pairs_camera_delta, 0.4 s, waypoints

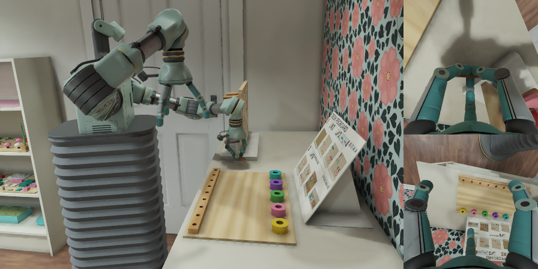R -69 -55 893, 5 96 27, 50 -25 83, 142, tips 0 -82 147, 71 41 147, -71 41 147. L 162 98 1450, 7 93 36, -89 -10 44, 9, tips 0 10 144, 8 -2 142, -17 -11 147. Base. Camera 530, -5 -96 -26

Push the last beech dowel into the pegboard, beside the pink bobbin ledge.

R: position x=+0 y=+0 z=+0 rotation rx=-0.1 ry=+0.0 rz=+0.0 thumb thumb_x=+0 thumb_y=+0 thumb_z=+0 index index_x=+0 index_y=+0 index_z=+0 | L: position x=-6 y=-10 z=-2 rotation rx=+0.0 ry=-1.0 rz=-0.2 grip=-9 thumb thumb_x=+0 thumb_y=-3 thumb_z=-1 index index_x=-4 index_y=-3 index_z=-1 middle middle_x=+12 middle_y=+10 middle_z=-7 | base forward=+0 left=+0 turn_left=+0.0
